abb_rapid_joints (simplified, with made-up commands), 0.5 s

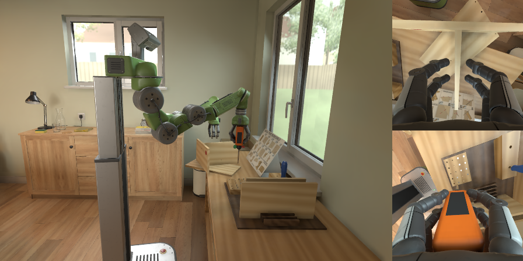R joints -19 26 77 10 61 -149 105, 580 -28 1047, 0 -1 -100, 91 -42 0, 32, tips 19 -24 145, 18 24 146, -18 26 146, -18 -25 146. L joints 24 11 69 35 66 -154 -43, 538 396 976, 0 0 -100, -9 100 0, 30, tips 18 23 146, 18 -23 147, -18 -23 147, -18 23 147. Torso joints 704. Base. Camera 118 -1210 1362, 17 96 -20, 98 -17 1
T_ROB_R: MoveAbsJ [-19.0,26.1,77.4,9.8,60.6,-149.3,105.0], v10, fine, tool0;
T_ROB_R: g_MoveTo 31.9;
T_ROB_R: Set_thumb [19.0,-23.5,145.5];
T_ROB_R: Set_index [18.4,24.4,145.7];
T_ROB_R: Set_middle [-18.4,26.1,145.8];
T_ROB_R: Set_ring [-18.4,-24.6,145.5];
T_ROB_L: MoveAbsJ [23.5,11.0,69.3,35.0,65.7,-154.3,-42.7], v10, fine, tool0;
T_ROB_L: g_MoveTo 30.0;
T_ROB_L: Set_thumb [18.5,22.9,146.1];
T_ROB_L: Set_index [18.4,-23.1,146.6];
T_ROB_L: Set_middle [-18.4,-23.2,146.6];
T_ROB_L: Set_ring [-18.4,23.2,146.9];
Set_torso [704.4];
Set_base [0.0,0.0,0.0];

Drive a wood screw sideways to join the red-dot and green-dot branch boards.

T_ROB_R: MoveAbsJ [-19.0,26.7,77.5,9.7,61.6,-150.5,106.0], v10, fine, tool0;
T_ROB_R: g_MoveTo 17.0;
T_ROB_R: Set_thumb [17.7,11.6,127.7];
T_ROB_R: Set_index [20.4,-25.5,113.7];
T_ROB_R: Set_middle [-16.4,-25.9,112.8];
T_ROB_R: Set_ring [-16.4,25.4,112.5];
T_ROB_L: MoveAbsJ [23.6,11.6,69.2,35.0,66.6,-155.4,-41.8], v20, fine, tool0;
T_ROB_L: g_MoveTo 30.3;
T_ROB_L: Set_thumb [18.5,23.1,146.2];
T_ROB_L: Set_index [18.4,-23.0,146.6];
T_ROB_L: Set_middle [-18.4,-23.1,146.7];
T_ROB_L: Set_ring [-18.4,23.7,146.3];
Set_torso [693.1];
